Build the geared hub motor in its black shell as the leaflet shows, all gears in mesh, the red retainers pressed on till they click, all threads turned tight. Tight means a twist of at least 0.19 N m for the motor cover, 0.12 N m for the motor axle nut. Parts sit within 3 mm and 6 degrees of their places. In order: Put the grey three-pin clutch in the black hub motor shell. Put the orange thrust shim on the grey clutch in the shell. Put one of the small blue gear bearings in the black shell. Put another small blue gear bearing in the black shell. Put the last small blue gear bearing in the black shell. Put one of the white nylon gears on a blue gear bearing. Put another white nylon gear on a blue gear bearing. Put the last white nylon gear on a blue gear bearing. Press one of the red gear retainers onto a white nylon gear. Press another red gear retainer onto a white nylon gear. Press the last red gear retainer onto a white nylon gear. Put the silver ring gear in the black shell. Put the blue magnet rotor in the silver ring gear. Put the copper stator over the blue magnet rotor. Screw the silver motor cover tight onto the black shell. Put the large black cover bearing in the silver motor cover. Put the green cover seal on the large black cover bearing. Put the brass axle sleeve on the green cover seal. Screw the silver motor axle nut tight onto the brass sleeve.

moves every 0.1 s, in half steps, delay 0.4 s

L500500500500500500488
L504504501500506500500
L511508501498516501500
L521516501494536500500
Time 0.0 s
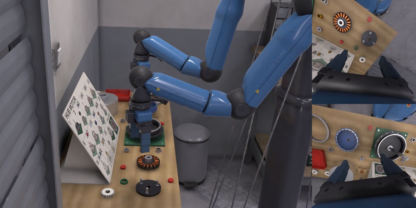C524 R488670668499600500535500406094e559637641 L491670543500600500535500406094e569628538

L528526497489560499500
L530532496489576499500
L527536499487584497500
L519538503486588493500
L511538503485590490500
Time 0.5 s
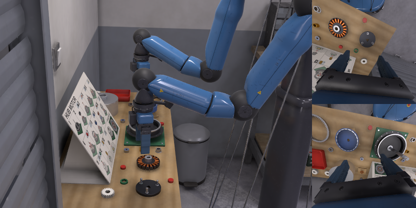C524 R488670668499600500535500406094e559637641 L494673543500600497515497401082e572629538

L504538501484590488500
L502540499484590488500
L502542499484588486500
L504542499485586481500
L502542499487578481500
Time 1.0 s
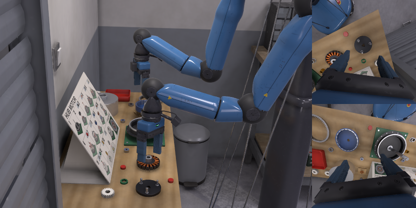C524 R488670668499600500535500406094e559637641 L500683543498599484436487424082e579632539

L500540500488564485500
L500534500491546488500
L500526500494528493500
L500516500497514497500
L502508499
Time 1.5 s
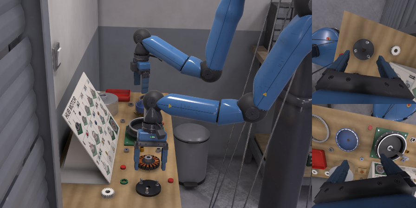C524 R488670668499600500535500406094e559637641 L500695543497596472400495494082e580633541

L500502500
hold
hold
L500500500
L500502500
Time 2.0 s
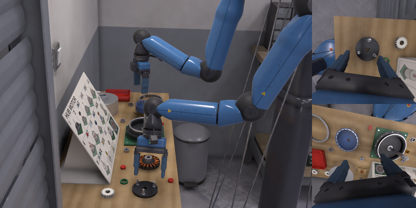C524 R488670668499600500535500406094e559637641 L500700543496595469401500514082e579632542

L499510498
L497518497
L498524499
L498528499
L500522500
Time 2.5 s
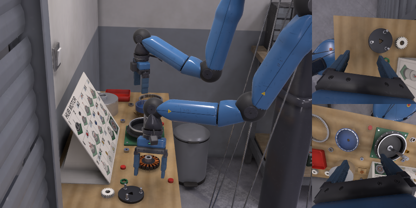C524 R488670668499600500535500406094e559637641 L500701543496595469401500514082e579632542

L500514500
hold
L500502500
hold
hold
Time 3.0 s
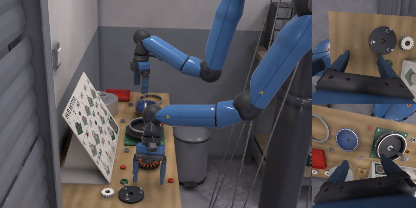C524 R488670668499600500535500406094e559637641 L499707543496595469401500514082e577631543

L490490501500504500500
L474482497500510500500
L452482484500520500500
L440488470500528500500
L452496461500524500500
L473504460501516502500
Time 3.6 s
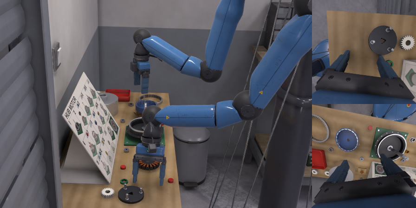C524 R488670668499600500535500406094e559637641 L499708543496595469401500514082e576631543

L488512472
L499518488500502500500
L501512498
hold
hold
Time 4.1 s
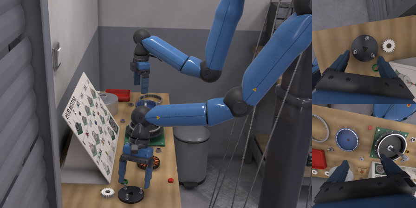C524 R488670668499600500535500406094e559637641 L486705535490595471406500534082e569628541

L500500500
R502498499500500500460 L500500500500500500460
R502498499500500500460 L500500500500500500460
R500500500500500500460 L500498500500500500460
hold
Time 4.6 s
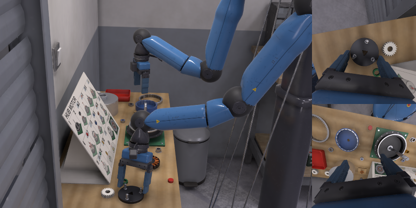C524 R488670668499600500535500406094e559637641 L486708533489595471406500535082e568627540

R500500500500500500460
R500498500500500500463
hold
L500500500500500500460
L500500500500500500490
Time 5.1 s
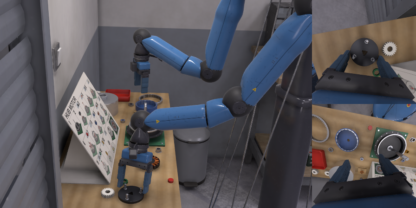C524 R488670668500600500535500406077e559637641 L486708533489595471406500535082e568627540

L500500500500500500490
R499500498 L500498500500500500490
R491502490 L500492500
R482504478500498500500 L500482500
R469508454498492501500 L500466500500510500500
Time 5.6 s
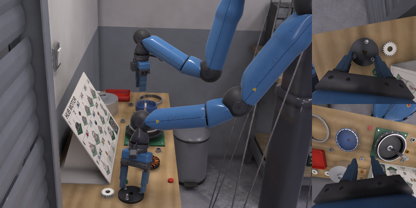C524 R488670668500600500535500406040e559637641 L486708533489595471406500535065e568627540

R461514432496480501500 L502456501502522499500
R466520410492460502500 L504444501502536499500
R477524397489442505500 L509438502502550499500
R497528389486428508500 L518442506502560499500
R518530390484420510500 L526446505500562500500
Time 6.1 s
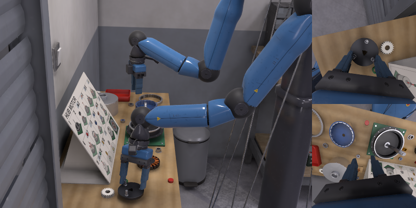C524 R482672660500600499539500408040e557637640 L486703533488595472408500540064e569628540

R536530403487426512500 L532452502499556502500
R551528420487436512500 L531458500499548502500
R558522445490452509500 L529468499499538502500
R558516468494466508500 L524474498497526503500
R545510484495478505500 L518482499497516503500
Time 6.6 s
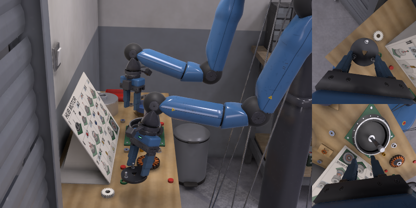C524 R480679631498599488586496449040e559637636 L490688534477596483440500580064e582634537

R530506494497488503500 L510488499498508501500
R514502498 L504494499500504500500
L500496500
hold
hold
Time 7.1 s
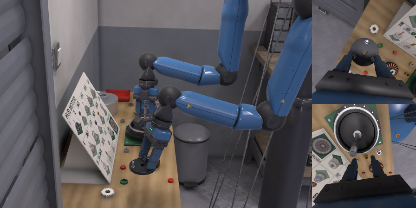C524 R494684620496598480598500482040e575638636 L497681534471595489464500593064e593636536

hold
B500496497
B499488491
B498479485
R498502509 B498471480
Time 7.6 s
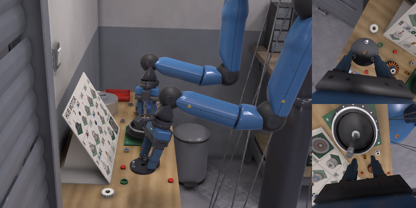C524 R495684620496598480599500483040e576638636 L497681534471595489465500594064e594637536

B498464475
B497458470
B496453467
B495450465
B495449463
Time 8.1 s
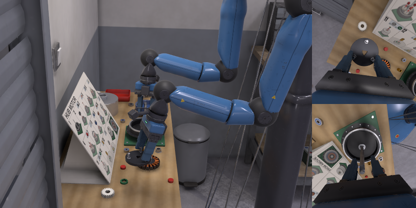C524 R494684635495598481598500478040e576638645 L492681549471595491470500595064e589637544

B495448463
B495449464
B496451465
B496455468
B497460472
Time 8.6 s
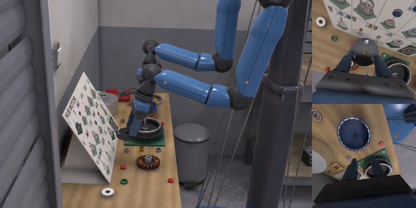C524 R494684677493598481594500465040e577638675 L481681592470595495483500599064e577637573

R502498496500500500500 B497467476
B498475481
B499483487
B500490493
hold
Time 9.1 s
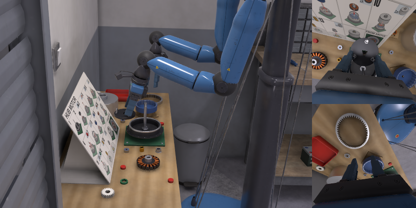C524 R500685716490598482589500454040e582638704 L476681634469595498496500600064e568637603

hold
hold
hold
hold
hold
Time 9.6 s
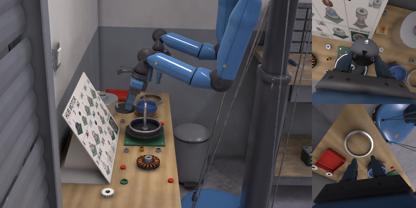C524 R502685726490598482587500451040e584638713 L475681644469595500499500600064e566637613

L501484502
L502466499
L505444497
L511432495
L526438492
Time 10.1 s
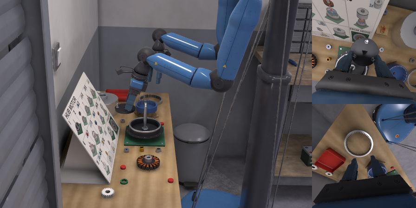C524 R502685726490598482587500451040e584638713 L475680644469595500499500600064e566637613

L543452488
L565470477500498500500
L577484467
L571496466
L554504472
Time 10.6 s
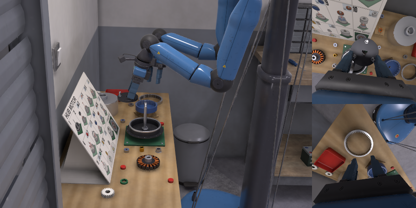C524 R502685726490598482587500451040e584638713 L480666642469595500499500600064e566637613

L530510484
L511512495
L503508501
hold
hold
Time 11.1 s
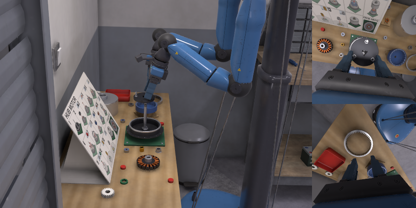C524 R503684726490598482587500451040e584638713 L496664635469595500498500600064e582638607

hold
hold
hold
L503502501
L503506501498502501500
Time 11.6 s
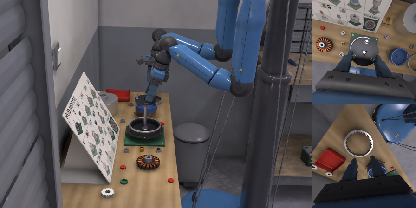C524 R502685726490598482587500451040e584638713 L497666635469595500498500600064e584638606

L503508501
L503508501501502502500
L502510499
L500512500500500500500
L500510500
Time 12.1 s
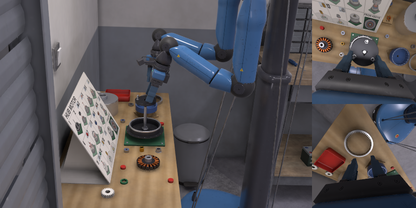C524 R502685726490598482587500451040e584638713 L497667635469595499499500600064e585638605

L500506500
hold
hold
hold
hold
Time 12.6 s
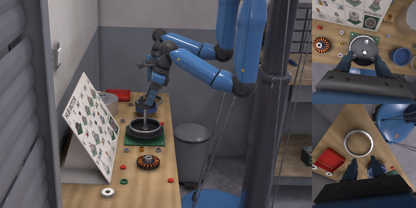C524 R502685726490598482587500451040e584638713 L497671635469595500500500600064e586638605

L502508499
L502520499
L502532499
L502540499
L502550499
L502558499
L502558499
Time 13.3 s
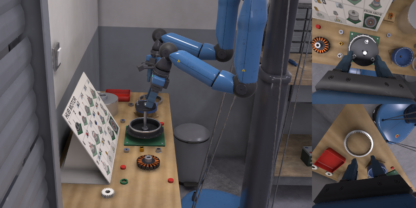C524 R502685726490598482587500451040e584638713 L497674635469595500500500600064e587638605

L502554499
L502540499
L502526499
L502516499
L502510499
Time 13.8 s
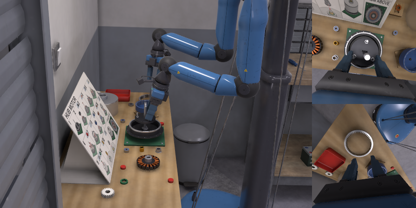C524 R502685726490598482587500451040e584638713 L497687635469595500500500600064e589638604

L502506499
L502504499
hold
hold
L502502499500500500511
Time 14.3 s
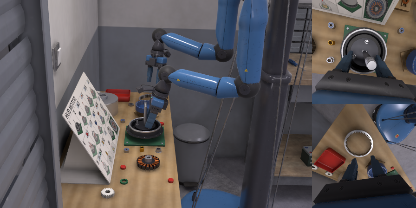C524 R502685726490598482587500451040e584638713 L497696635469595500500500600064e589638604

hold
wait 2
L500500500
hold
R497498495500498500500 L498492501502496499500
R488496486501494502500 L497478499503490498500
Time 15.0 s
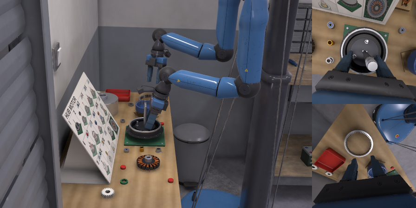C524 R502685726490598482587500451040e584638713 L497697635469595500500500600073e589638603

R475494471502486506500 L488468494508474494500
R460492452505474511500 L474464487515448490500
R445490438509460516500 L461466478520426486500
R430488427511446519500 L456476472520414484500
R423488420514436524500 L456486467519408485500
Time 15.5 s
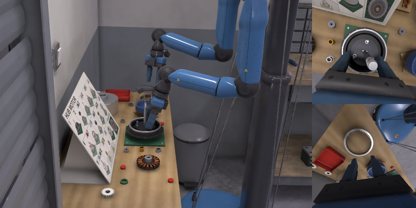C524 R501684724490598482588501453040e583638714 L497695634470595500496499600075e589638604

R422490418519428528500 L462496466516408484500
R423492417522424528500 L469504463513406484500
R424492419524422527500 L477506460510406483500
R427496422527422528500 L482506459507406483500
R426500425529422528500 L485504457503406483500
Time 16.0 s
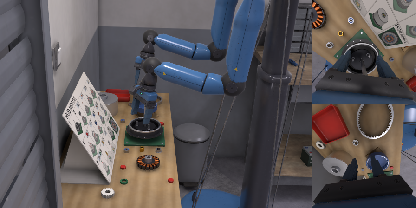C524 R485682707481597485598518494040e575638714 L487688628482598500432487572075e575638608

R423504424533424526500 L488502455501406484500
R422510422534426525500 L488500455499404484500
R424520426535430522500 L490504454495404482500
R430532434534438521500 L491510452490406482500
R444542447529448517500 L492522457489408484500
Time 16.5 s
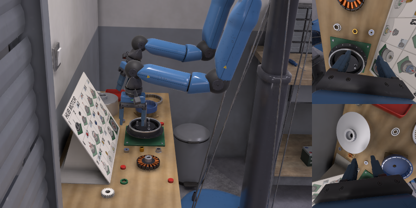C524 R464681685466593490568532566040e561636710 L481689617498600500401498489075e561636609

R462554463524460513500 L496538469487410485500
R478558479518470512500 L497548482485420486500
R490554492513478508500 L500546493488436489500
R497542499509484506500 L502536499490456492500
R501528502 L500526500492476496500
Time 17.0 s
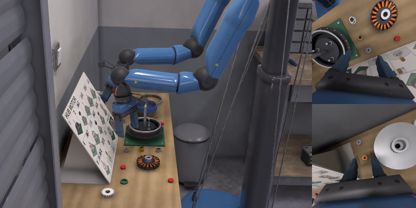C524 R444688666453588494510512599040e546630700 L478693604515599500449508414075e549632606

R501516502501498502500 L500516500497490499500
L500506500
R501502502 L500502500
hold
hold
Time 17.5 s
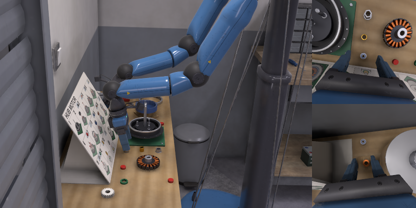C524 R441701662449586494490501599040e541627697 L477704602525597500501500400075e541628605

hold
R498506501
R498512504
R499518503
R501522502
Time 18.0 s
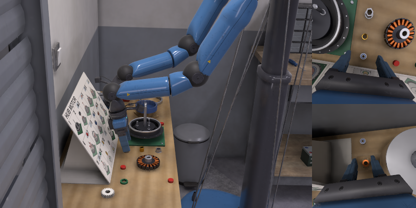C524 R441702663449586494490500599040e541627697 L477705602524597501502500400075e541628605

R501518502
R501510502
R500504500
hold
hold
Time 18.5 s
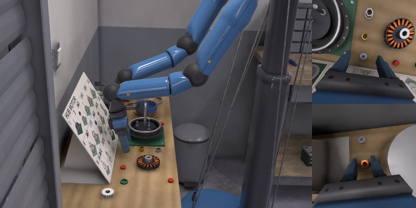C524 R441707663449586495490500599040e539626696 L477705602524597501502500400075e541628605

R500500500500500500480
hold
hold
hold
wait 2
R500496500
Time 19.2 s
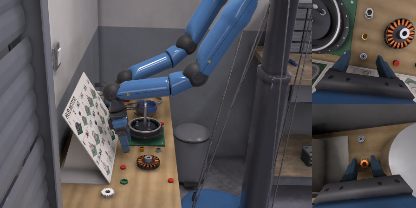C524 R441708663449586494490500599035e538626696 L477705602524597501502500400075e541628605

R500484500500500500496
R503468501500498500500
R506442498502496499500
R513422498502492499500
R533418492500488500500
R556426486499486498500
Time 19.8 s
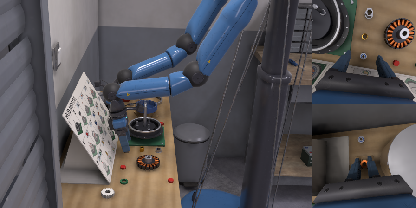C524 R441707663449586495490500599023e539626696 L477705602524597501502500400075e541628605

R582440478501484497500
R600452472502482499500
R610462470500478500500
R614470468499478498500
R614474465499478498500
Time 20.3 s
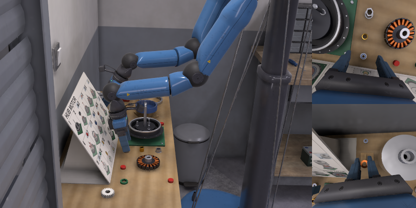C524 R448687661450586490481500598023e550632701 L477705602524597501502500400075e541628605

R610474463500478500500
R600472458500482500500
R583470455500484500500
R554472451500488500500
R521478449499492498500
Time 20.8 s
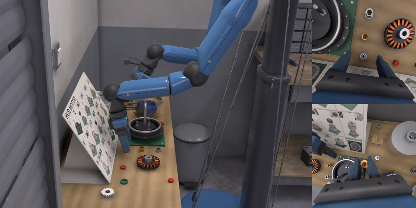C524 R478676653453586481463500593023e571637708 L477705602524597501502500400075e541628605

R492486450499494498500
R477494455500494500500 L500500500
R481502472
R491508487
R498508497
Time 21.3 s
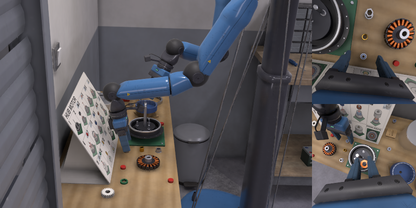C524 R496668640455586475451500587023e577638710 L477705602524597501502500400075e541628605

hold
hold
R500500500
hold
hold
